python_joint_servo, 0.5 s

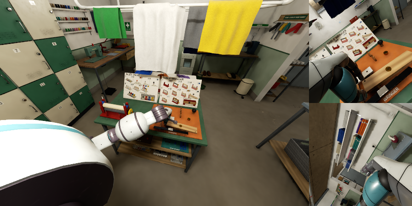R joints -28 20 50 136 52 -12 87, 396 -562 411, 91 39 15, 39 -92 3, 119, tips 21 -14 152, 30 130 154, 6 130 155. L joints 23 40 -20 120 9 -80 48, 630 310 127, 13 6 -99, -95 -27 -14, 30, tips 22 -33 153, 30 -83 155, 6 -83 155. Torso joints 540. Base. Head 37 39. Camera 134 52 749, 62 47 -63, 61 -79 0
right.servo_j([-0.494, 0.347, 0.867, 2.370, 0.916, -0.206, 1.518])
right.gripper.move(0.119)
right.move_thumb(0.021, -0.014, 0.152)
right.move_index(0.030, 0.130, 0.154)
right.move_middle(0.006, 0.130, 0.155)
left.servo_j([0.399, 0.703, -0.344, 2.099, 0.154, -1.395, 0.843])
left.gripper.move(0.030)
left.move_thumb(0.022, -0.033, 0.153)
left.move_index(0.030, -0.083, 0.155)
left.move_middle(0.006, -0.083, 0.155)
torso.move(0.540)
base.move(0.000, 0.000, 0.000)
head.move(0.653, 0.679)

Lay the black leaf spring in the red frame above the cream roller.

right.servo_j([-0.497, 0.348, 0.868, 2.371, 0.918, -0.205, 1.519])
left.servo_j([0.488, 0.572, -0.406, 1.997, 0.131, -1.565, 0.914])
head.move(0.651, 0.679)
